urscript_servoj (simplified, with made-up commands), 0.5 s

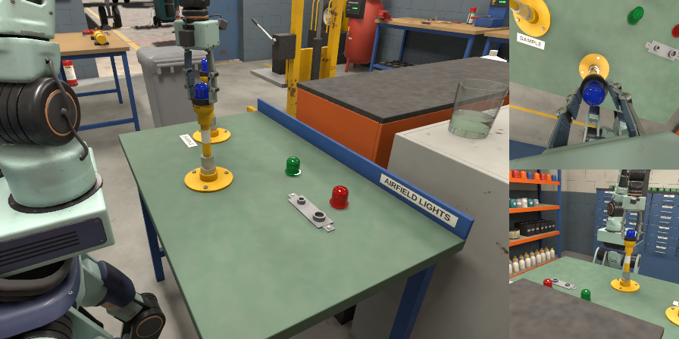R joints -55 14 -25 108 7 60 -6, 395 237 1074, 1 1 -100, 54 -84 0, 57. Torso joints 381. Base. Camera 108 -612 1335, 41 77 -49, 88 -47 0
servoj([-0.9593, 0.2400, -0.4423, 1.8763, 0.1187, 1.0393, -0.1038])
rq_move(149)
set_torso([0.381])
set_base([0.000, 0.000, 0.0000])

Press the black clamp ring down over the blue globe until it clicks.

servoj([-0.9527, 0.2565, -0.4378, 1.8880, 0.1275, 1.0127, -0.1110])
rq_move(166)
set_base([0.000, 0.000, 0.0003])
